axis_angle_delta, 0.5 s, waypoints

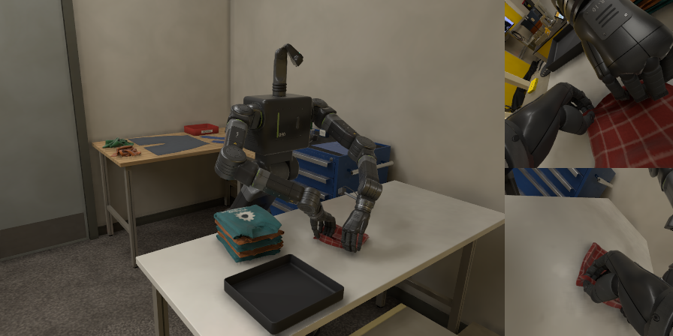R 413 -129 814, -2 7 -100, -25 97 7, 0, tips 15 44 121, 20 58 124, 4 60 124, -12 58 121, -28 61 109. L 535 -95 814, -1 3 -100, -24 97 4, 0, tips 17 -45 120, 21 -59 124, 4 -59 124, -13 -59 122, -27 -61 110. Base. Camera 1322 -1121 1482, -77 57 -29, 59 81 2

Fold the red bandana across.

right position: -0.1 0.3 -0.1; rotation: -0.92 -0.23 -0.32 0.3; gripper: 0.1; thumb: 0.2 1.1 -0.4; index: 0.0 -0.9 -0.3; middle: 0.0 -0.5 -0.1; ring: 0.0 -0.3 0.0; little: 0.0 -0.3 0.0
left position: -0.1 0.4 -0.1; rotation: 0.49 -0.87 -0.07 0.2; thumb: 0.1 -1.0 -0.3; index: -0.1 0.9 -0.2; middle: 0.0 0.3 -0.1; ring: 0.0 0.4 0.0; little: 0.0 0.4 0.0
base: 0.0 0.1 0.0
